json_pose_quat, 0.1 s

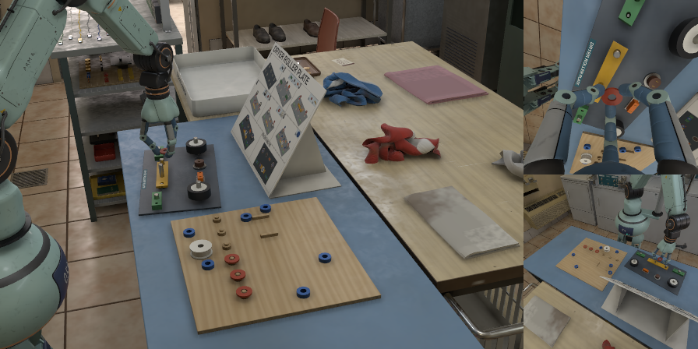R 372 362 946, 0 0 -100, 98 -19 0, 25, tips 0 -18 147, 18 11 146, -19 11 147. Base. Camera 260 -1212 1685, 20 86 -47, 97 -25 -4
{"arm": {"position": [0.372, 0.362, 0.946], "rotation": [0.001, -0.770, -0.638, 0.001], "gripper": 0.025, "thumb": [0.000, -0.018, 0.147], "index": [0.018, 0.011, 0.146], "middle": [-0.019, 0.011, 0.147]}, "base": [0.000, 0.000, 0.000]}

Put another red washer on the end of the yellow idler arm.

{"arm": {"position": [0.364, 0.400, 0.930], "rotation": [0.005, -0.755, -0.656, 0.000], "gripper": 0.010, "thumb": [0.000, -0.010, 0.143], "index": [0.008, 0.006, 0.141], "middle": [-0.008, 0.005, 0.141]}}
